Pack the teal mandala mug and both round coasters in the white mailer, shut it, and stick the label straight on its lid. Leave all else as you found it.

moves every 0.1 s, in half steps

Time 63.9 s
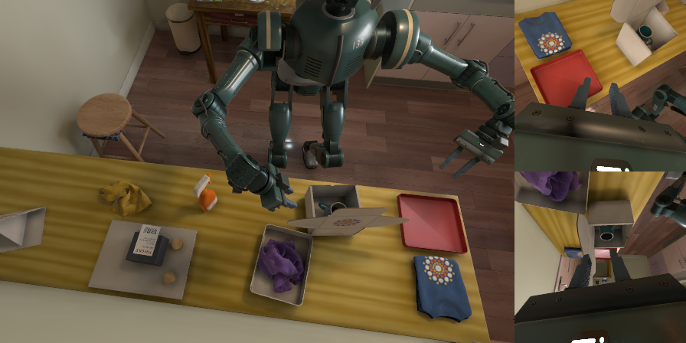C564 R524675311560580498486513598034e462658377 L650688337452575455431500573034e689677430

R492502486504504499500 L453484453500528497500e461528404
R492502483506506501500 L449484445500532497500
R491504482506506501500 L445482439500534497500
R491502482507506500500 L443480440500536497500
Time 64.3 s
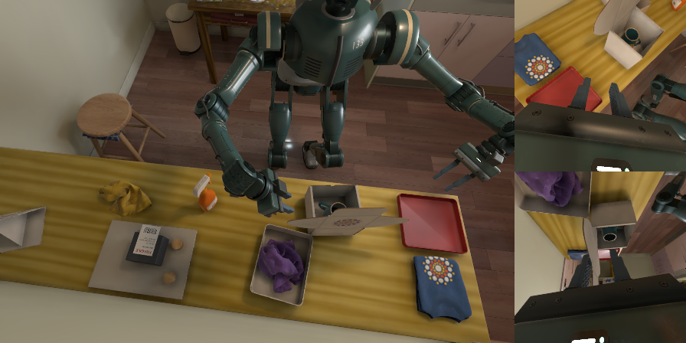C564 R523676308560580499490510599034e465657375 L640685327445577467448500585034e679680407

R491502482507506500500 L441480441500536497500
R491502482506506501500 L443480440502534496500
R491504482506506501500 L445480439499534496500
R491504482507506500500 L446482441499534496500
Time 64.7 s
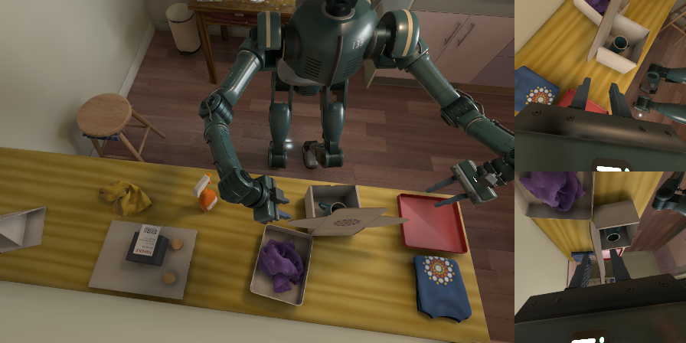C564 R520677303560580500495504600034e468655373 L626680313440579486477500597034e664673386

R492502483506504501500 L451486447500532497500
R492502486503504500500 L460488453500526497500
R494502492503504500500 L473490467499516498500
L489496486499506498500
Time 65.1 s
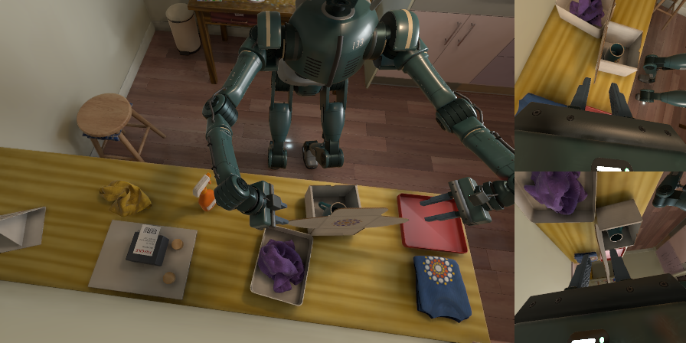C564 R518677301560580501498500600034e472654371 L616677303440580499498500600034e649660374

hold
hold
L500500500
hold
hold
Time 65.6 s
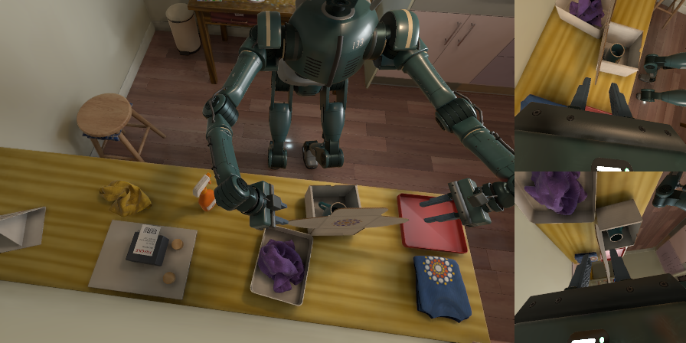C564 R519677301560580501498500600034e472654371 L616677303440580499498500600034e649660374

R500500497
hold
hold
hold
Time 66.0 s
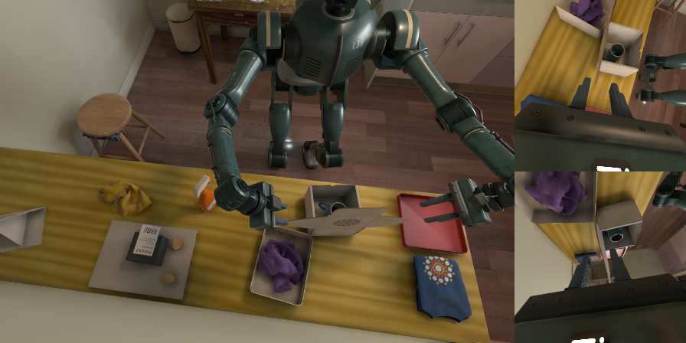C564 R519677300560580501498500600034e472654371 L616677303440580499498500600034e649660374

R512512499 L489514498
R523528498 L478528494
R530540497 L470536493500502500500
R534540499 L469540495
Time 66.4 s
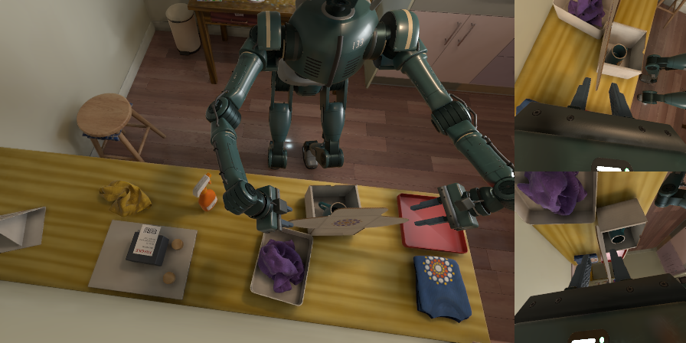C564 R524684300560580501498500600034e474657371 L611683301440580499498500600034e647663373

R534540499 L470538497
R529536499 L473534497
R523532501 L477528499
R518524501 L483524500
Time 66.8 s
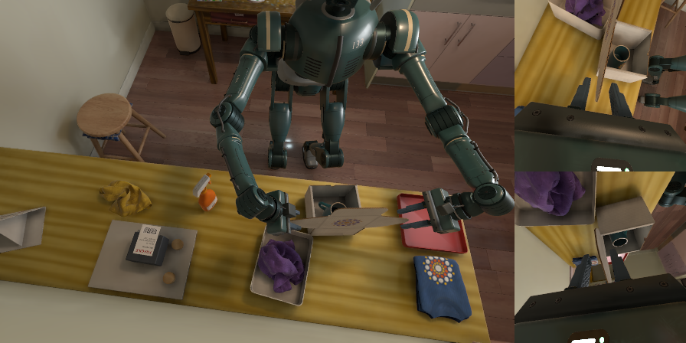C564 R530691300560580501498500600034e476661370 L606691301440580499498500600034e645668373

R510512500 L490512500
R503502500 L496504501
hold
R500500500500500500497 L500500500500500500497
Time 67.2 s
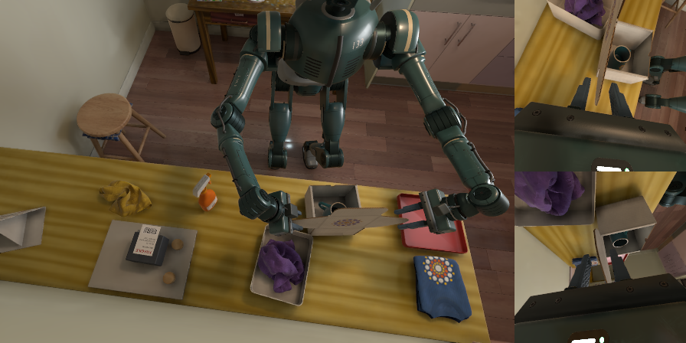C564 R531692300560580501498500600034e476662370 L605692301440580499498500600034e645669374

hold
L500500500500500500497
R500500500500500500497
L500500500500500500497
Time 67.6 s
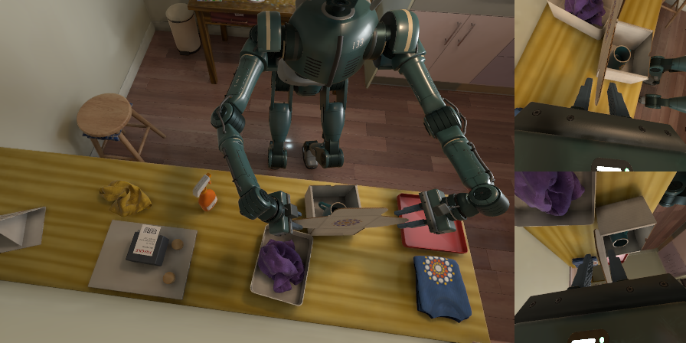C564 R531692300560580501498500600028e476662370 L605692301440580499498500600025e645669374

R500500500500500500497
L500500500500500500497
R500500500500500500497
L500500500500500500497
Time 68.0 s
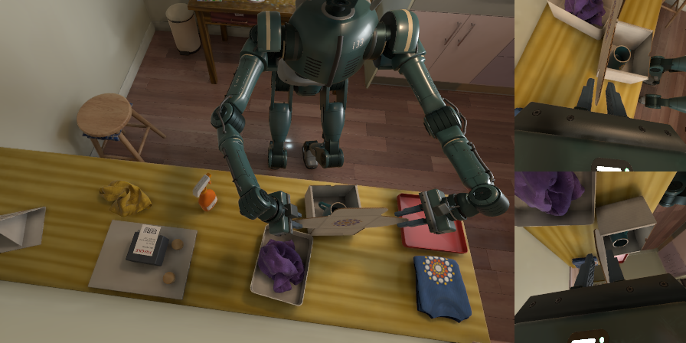C564 R531692300560580501498500600022e476662370 L605692301440580499498500600019e645669374

R500500500500500500497
L500500500500500500497
R500500500500500500497
L500500500500500500497
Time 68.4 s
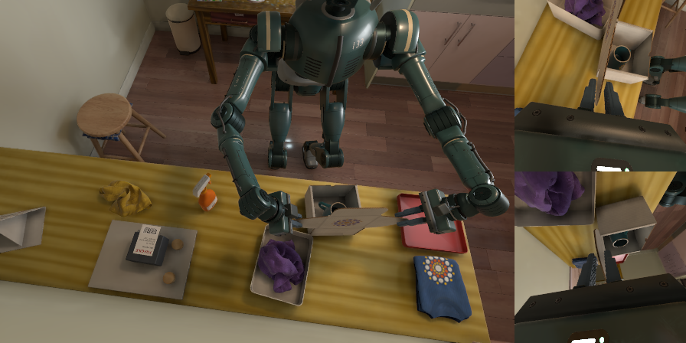C564 R531692300560580501498500600016e476662370 L605692301440580499498500600013e645669374

R500500500500500500497
L500500500500500500497
R500500500500500500497
L500500500500500500497
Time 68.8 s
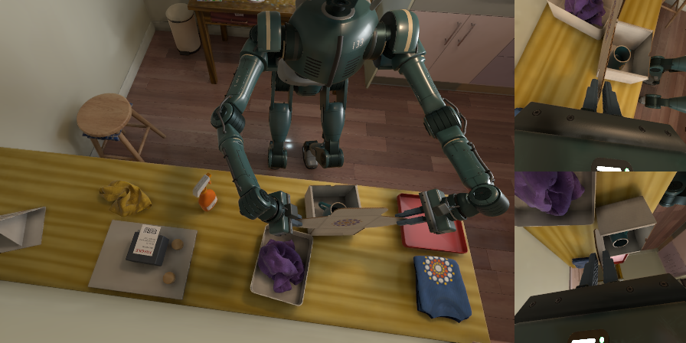C564 R531692300560580501498500600010e476662370 L605692301440580499498500600006e645669374

R500500500500500500497
L500500500500500500497
R500500500500500500497
hold
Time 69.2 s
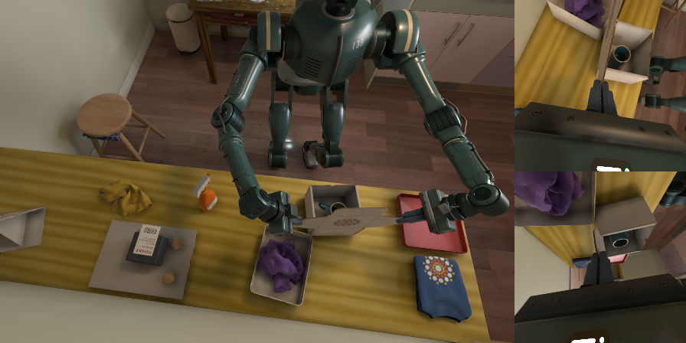C564 R531692300560580501498500600001e476662370 L605692301440580499499500600002e644669374

hold
hold
L502500499498500501508
R498500501500500500508
hold
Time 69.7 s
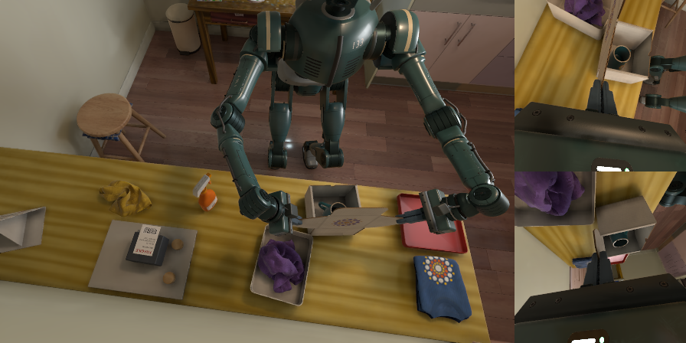C564 R531692300560580501498500600001e476662370 L605692301440580499499500600002e645669374

hold
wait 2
R499500508502516499500e468504514 L500500510500482500500
R499500518502532499500 L500500520500466500500
R502498526500538500500 L497500527500462500500
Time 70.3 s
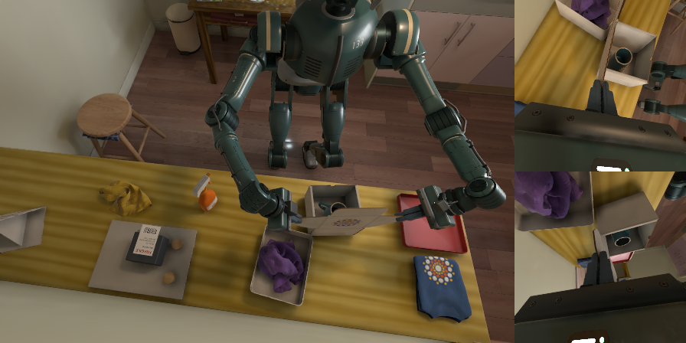C564 R531692302560580494510500600002e470664373 L605692303441580491486501599002e649674377

R503498525500538500500 L495500526501462502500
R506498525500538500500 L493500525501462502500
R508498524502538499500 L491498524501462502500
R509498523502538499500 L488498524501464502500
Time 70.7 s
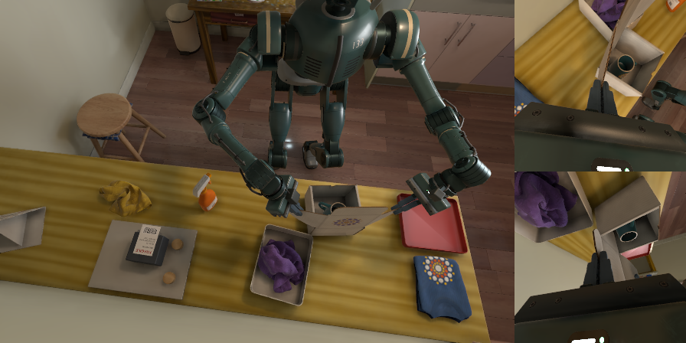C564 R532692307556580477538500593002e460667380 L603692309446580474458500591002e657683385

R511498522500538500500 L487498522501464502500
R513498520500538500500 L485498521500464500500
R514498519502538499500 L483500520500464500500
R517500520502538499500 L482500519501464502500
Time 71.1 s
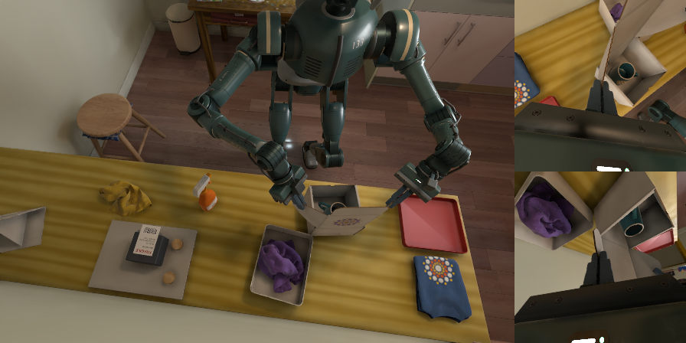C564 R534692311548580464560500580002e456667383 L601692313454580461437501577002e659687390

R519500518500538500500 L482500519501464502500
R519498516500538500500 L480500517501464502500
R519498516502536499500e515494486 L478498514500464500500
R521498515502536499500 L475500513500464500500e483504490
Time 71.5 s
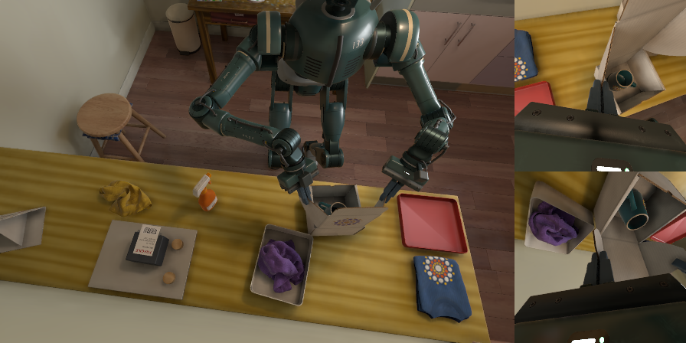C564 R539692316534580450583500556002e458666381 L596692317469580449415500553002e657690390

R522498513500538500500 L475500513501464502500
R523498511500538500500 L476500511501466502500
R524500509500536500500 L474500509500466500500
R525498507499536498500 L473500507500464500500
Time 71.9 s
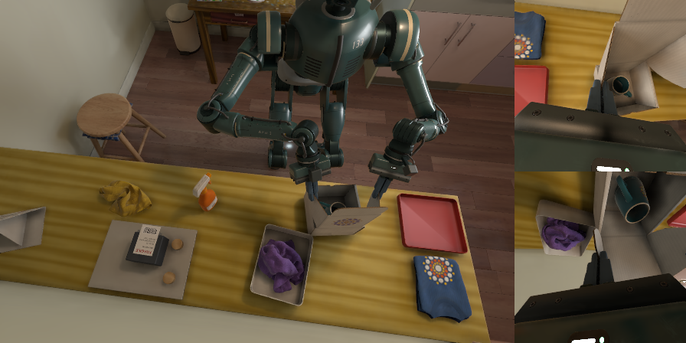C564 R544692318518580443595500530002e465666376 L591692319484580442404500526002e651690386

R526498505499536498500 L474500505500464500500
R525498504502536499500 L472500503500464500500
R524502505499534498500 L475502503498468501500
R515510514484520499500 L484512512486482501500
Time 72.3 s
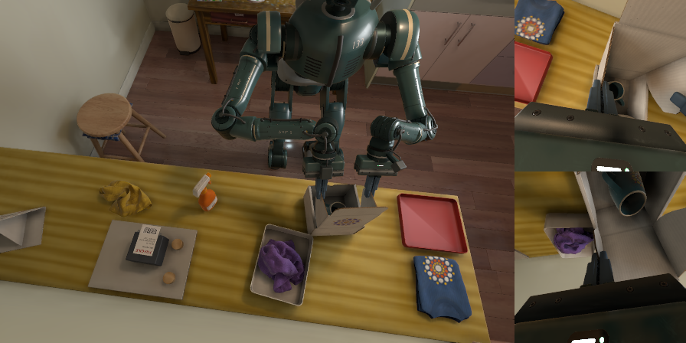C564 R549692319502580439600500503002e477667371 L586692320501579439400500498002e640691382

R505522524470506500500 L492522523471494501500
R500528527466500498500 L496530528466500501500
R501532524467498499500e484526515 L497532527467502499500
R501534522467498499500e488526514 L498534524467502499500
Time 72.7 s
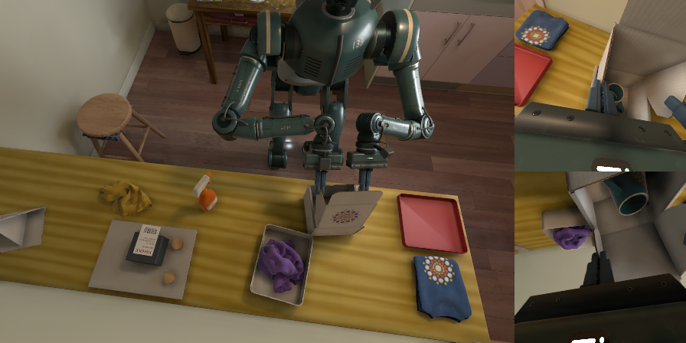C564 R549697324500561421600499499002e475673373 L585697325504561421400499495002e646698390

R500536520466498501500e494532515 L498536521467502499500
R500538517466500501500e498536514 L497540520467502499500
R499540516467500499500e501536514 L498540517467502499500
R500540513468500501500 L498542514467502499500
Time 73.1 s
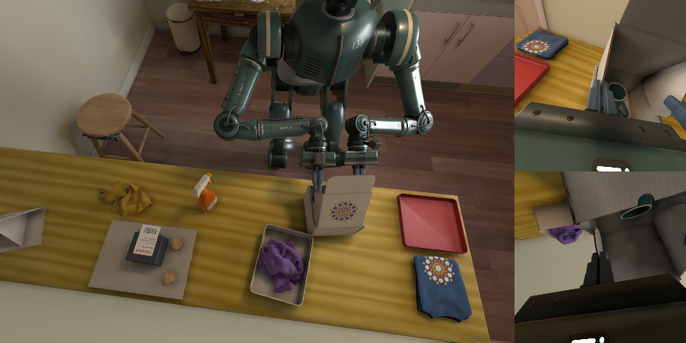C564 R549705329500537407600498499002e474680377 L585704329504537407400499495002e652705401

R500538510470498503500 L498540511470502500512e517516540
R502526506481498502500 L499526506483502500500
L501510502
L502504499
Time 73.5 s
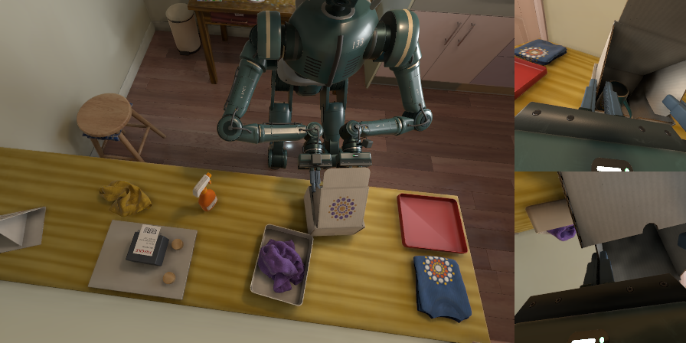C564 R549709330501522402600498500002e475685379 L585709331503522403400498496014e654707406

hold
hold
hold
L502476509492500499500
L503452518485502496497
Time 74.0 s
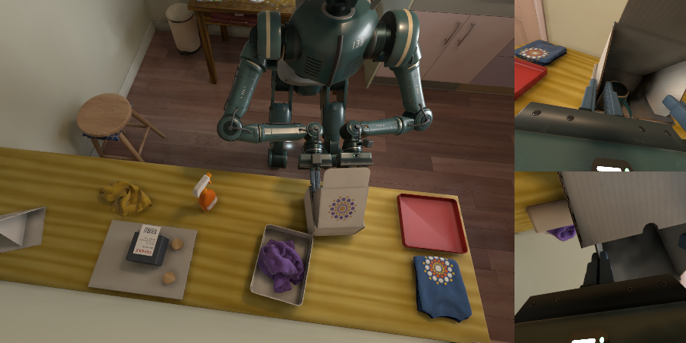C564 R549709330501522402600498500002e475685379 L585709331503522402400499496014e654707407

L511446514486514498500
L520448503489526498500e569452509
L527462493494532499500e585436514
L528478487500534500497e584428522
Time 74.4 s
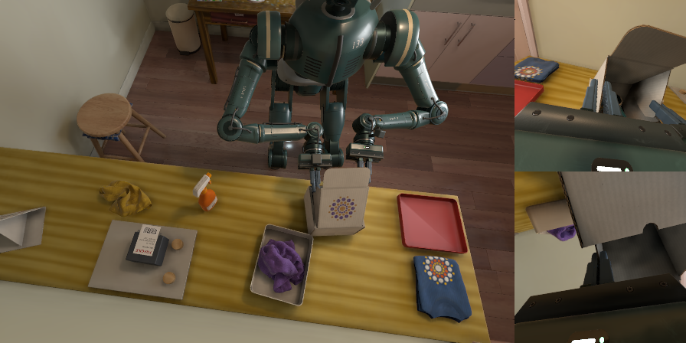C564 R549709330501522402600498500002e475685379 L589697332487512402401501513011e667698409

L529484486503536500500
L528482487504538499500
L524472489508536497500
L520462493509536496497
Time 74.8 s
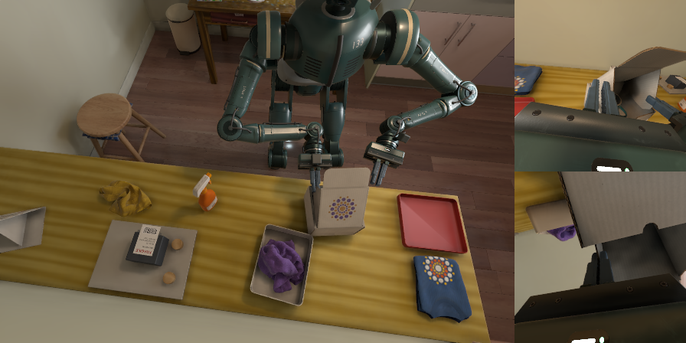C564 R549709330501522402600498500002e475685379 L595692330461516409408500540007e683681415

L509444498511532494500
L501430504512528493500
L495428506514526492500
L492432506511522492500
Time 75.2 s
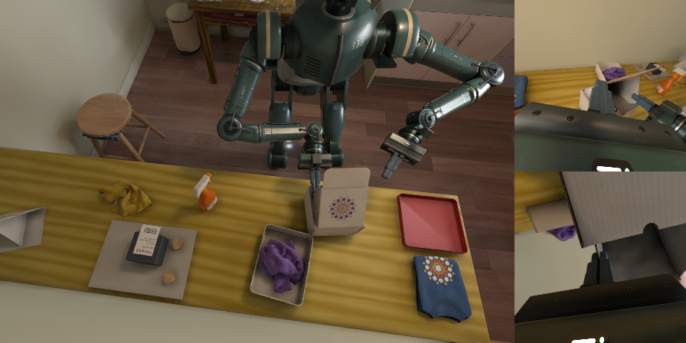C564 R549709330501522402600498500002e475685379 L596677330443526422419500559000e689662416

L486432505510520493500
L459452498508514497500
L426478490e469500431
L409500485497498502500e452526416
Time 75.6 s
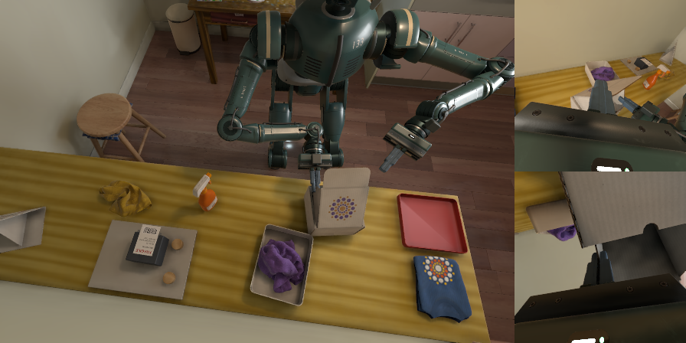C564 R549710330501522402600498500002e475685379 L587667330436532430426500567000e686655407

L408510484494492505500e442542416
L418518491495492506500
L433526500495494504500
L462534513497496502500
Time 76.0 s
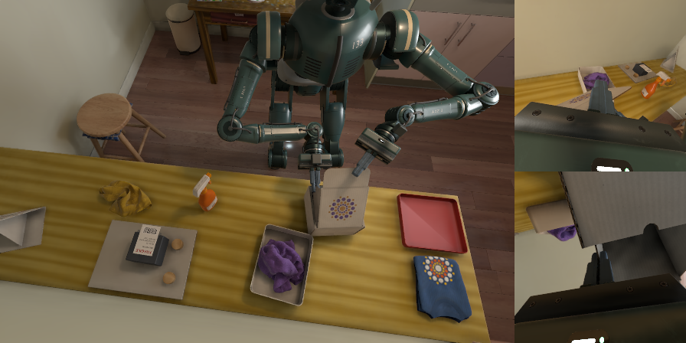C564 R549710330501522402600498500002e475685379 L568671328439527425423500563000e673665391

L486542525
L498548531
L500552530500500500500
L501556524
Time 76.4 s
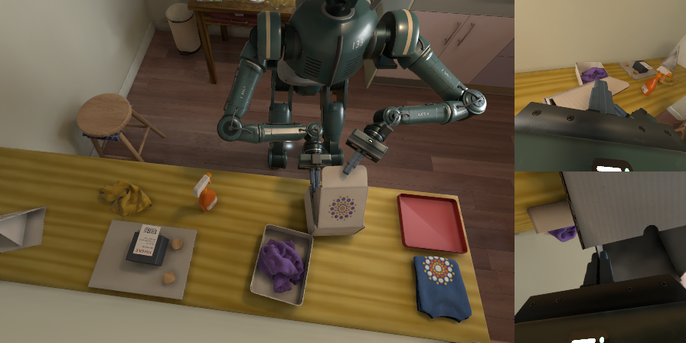C564 R549710330501522403600498501002e475685379 L567680334440525424422500562000e672673394

L500558517
L499562506e499528516
L501562492
L503552480
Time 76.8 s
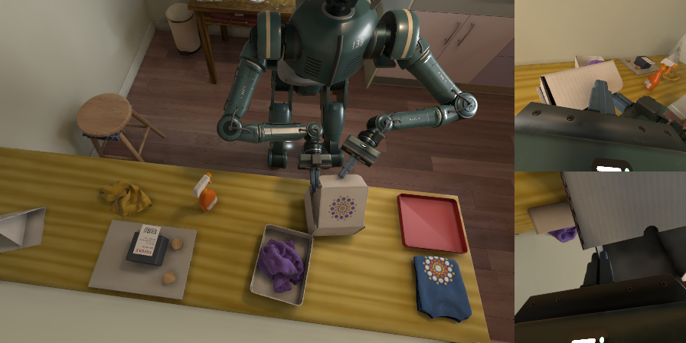C564 R549710330501523403600498501002e475685379 L566691335440524424422501562000e672680397

R499498498498500501512 L502542479
L502526483
hold
R500500500
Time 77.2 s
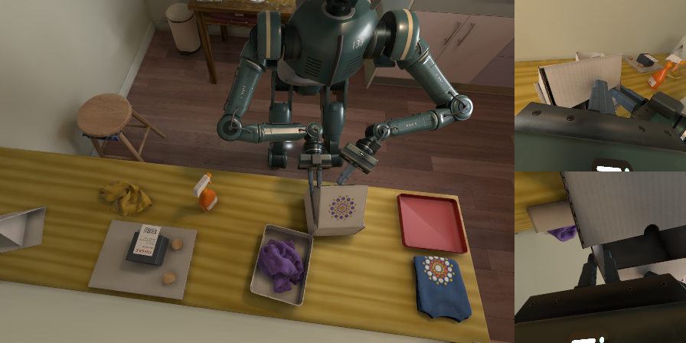C564 R549710330501522403600499501014e475685379 L566697332439525425422500563000e671683398

hold
hold
R500480513
R499458528502500499497
R497438532504492499500e481472494
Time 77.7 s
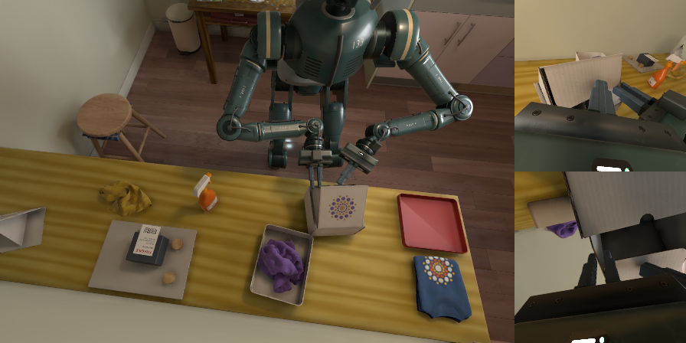C564 R549706333501523403600499501013e474684378 L566696332439525425422500563000e671683398

R499424528506482501500e465454493
R499422516506474501497e450442500
R498436501510466503500
R498438497511464504500
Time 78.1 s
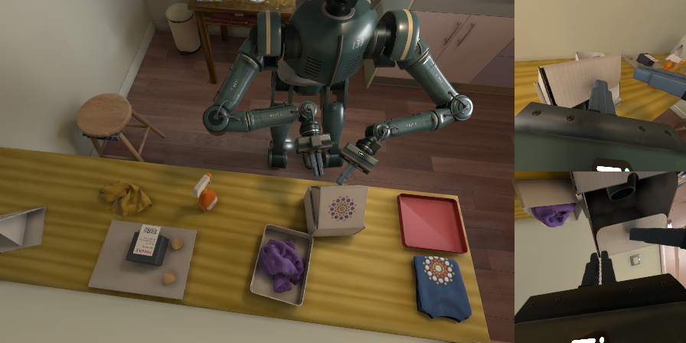C564 R549690337519529406598499520006e463672379 L566697332439525425422500563000e671683398

R499440496511464504497
R506446491512464506500
R514454485512464506500
R534478465512468506500e493454500
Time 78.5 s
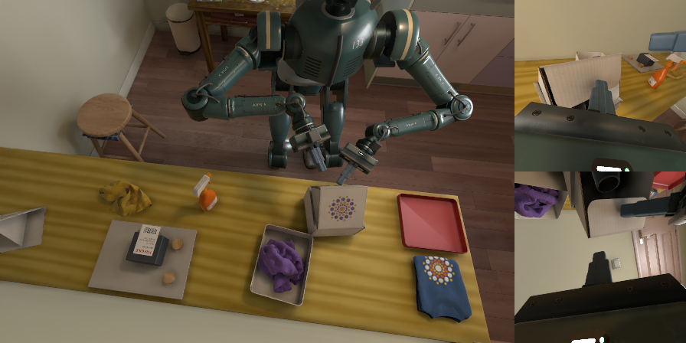C564 R550678335542539418589500546000e452659385 L566697332439525425422500563000e671683398

R554502445512472506500e525466477
R566518434512476506500
R566524434510478507500
R553534448508484507500 L502502499
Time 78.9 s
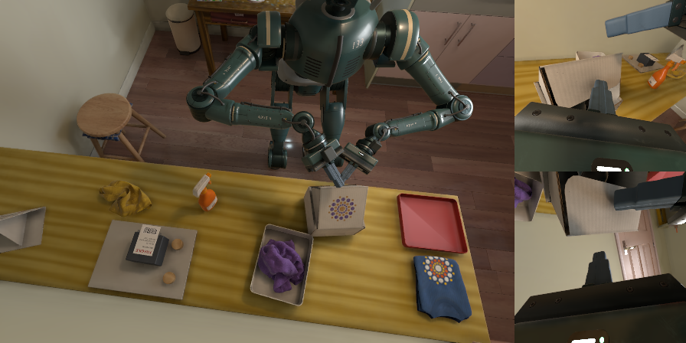C564 R563680321555547431579500562000e460653378 L567697332439526425422500563000e671683398

R537540465505490504500
R518538484
R506532498501498502500
R500524507 L501510504
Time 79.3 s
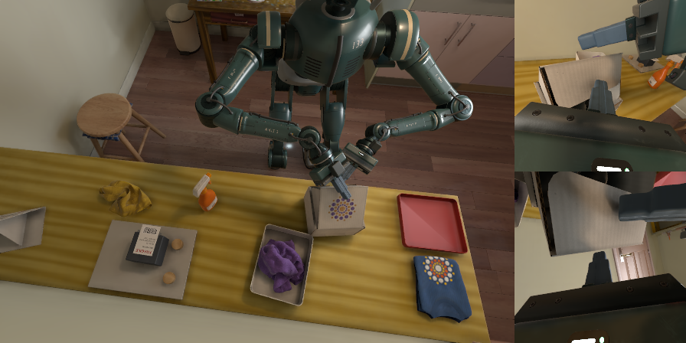C564 R568687317557550435575500566000e464656375 L567697332439526425422500563000e671683398

R499518516 L500520507
R498522524 L502526509
R499526528 L500530510
R500526527 L500532510
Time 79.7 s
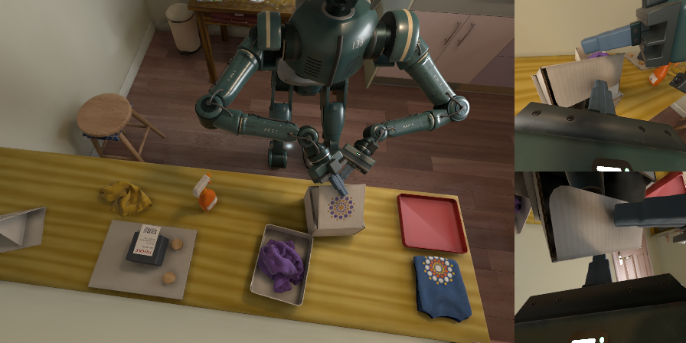C564 R568692322557550435575500566000e463660376 L567702334439526425422500563000e671686400

R499524523 L501530512
R500526520e498514504 L500528510
R502526519e498514504 L500528510
R500524517e498514504 L500524510
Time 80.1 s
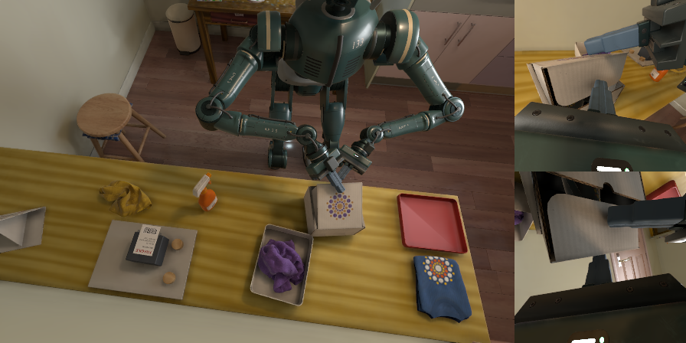C564 R568698327557550435575500566000e463664377 L567708336439526425422500563000e670690403

R499522516 L500518510
R500522513 L500510510
R500520510 L500504510
R499522508 L505498514
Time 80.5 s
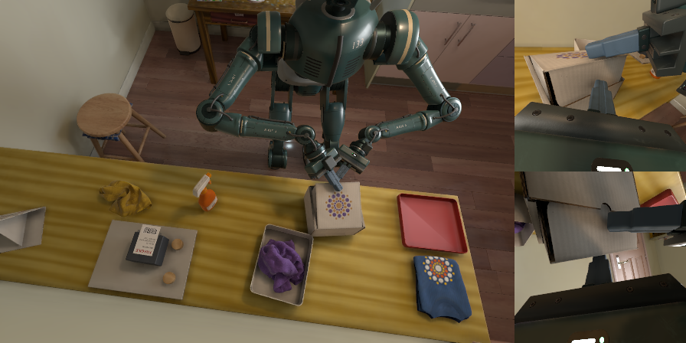C564 R567702329557550435575500566000e462667378 L567711339440526425422500563000e670692405

R499522508 L513492518e516488511
R502524509 L518488524e522482513
R502526509 L521486529
R500526507 L524484529
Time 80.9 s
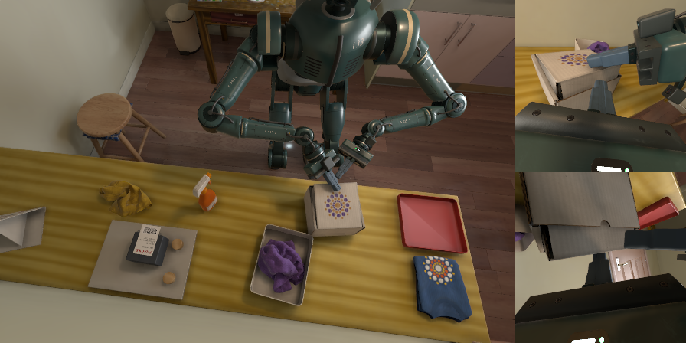C564 R568707331557550435575500566000e462671379 L570709344440526425422500563000e675689409

R499526506 L523484528
R499526506 L521484529
R501524504 L521484529
R500518503 L521488525
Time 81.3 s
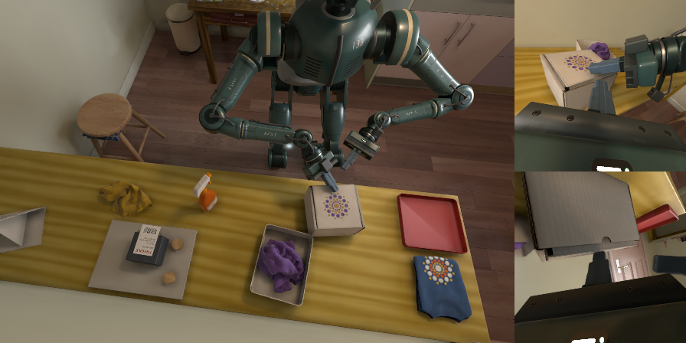C564 R568712333557550435575500566000e463675381 L576705350440526425422501563000e680685414

R498514501 L516490518
R500510500 L508494511
R500508500
hold
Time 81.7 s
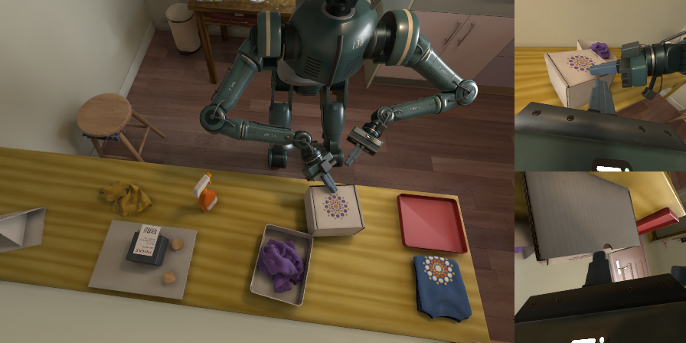C564 R567715333557550435575500566000e463676381 L578704353440526425422500563000e683683417

hold
hold
R500480500 L500498497502500499500
R499458498502502499500e498474491 L501496494503502498500
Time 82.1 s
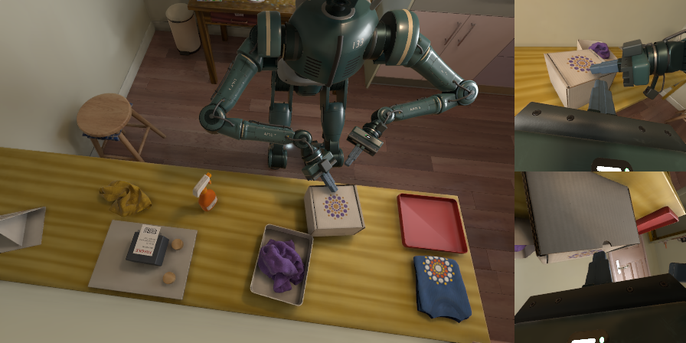C564 R567712333557550435575500566000e462675381 L578704353440527425422500563000e682683417

R494444495504510495500e496470491 L502494493505504496500
R486446491506522491500e500480493 L504496492505504496500
R482458489509528488500 L506496491505504496500
R482474489510530487500 L506494491505504496500
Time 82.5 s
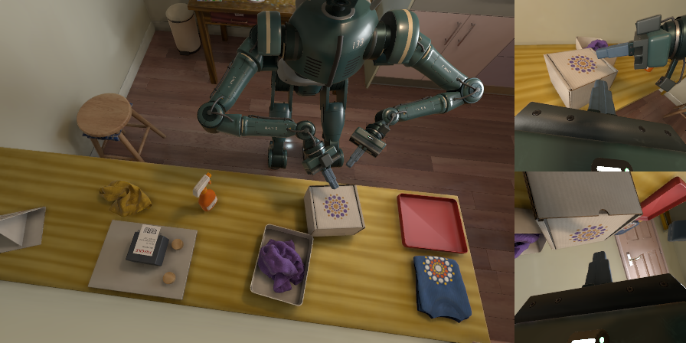C564 R564702331549550429585491552000e462671379 L579703351438531428424500565000e684679415

R479484488509532486500 L504494492505502496500
R479488488509534486500 L503494490505502496500
R479490488508532484500 L503494490506504495500
R479490488508532484500 L504494492505504494500
